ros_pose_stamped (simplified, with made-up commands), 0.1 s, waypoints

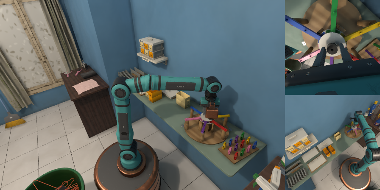R 654 90 985, -1 0 -100, 100 -5 -1, 41. Base. Camera 455 -783 1718, -22 81 -55, 98 19 -11
pose: {position: {x: 0.6539, y: 0.0901, z: 0.9845}, orientation: {x: -0.724, y: -0.689, z: 0.002, w: 0.002}}
gripper: {position: 0.0407}
base: {forward: 0.0000, left: 0.0000, turn_left: 0.000}

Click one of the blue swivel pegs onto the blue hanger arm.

pose: {position: {x: 0.6537, y: 0.0814, z: 1.0036}, orientation: {x: -0.722, y: -0.691, z: 0.000, w: 0.001}}
gripper: {position: 0.0377}
base: {forward: 0.0001, left: -0.0007, turn_left: 0.000}
